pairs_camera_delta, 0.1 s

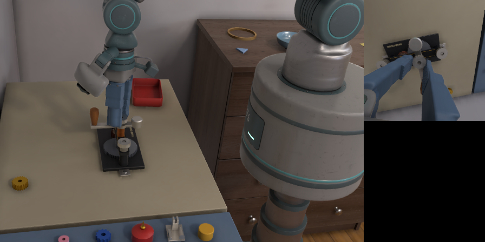R -151 -2 1036, -12 88 46, -24 43 -87, 27. Base. Camera 652, 10 -85 -52

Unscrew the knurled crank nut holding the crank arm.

position x=+7 y=+2 z=-3 rotation rx=+2.7 ry=-23.7 rz=-14.7 grip=-8 | base forward=+0 left=+0 turn_left=+0.0
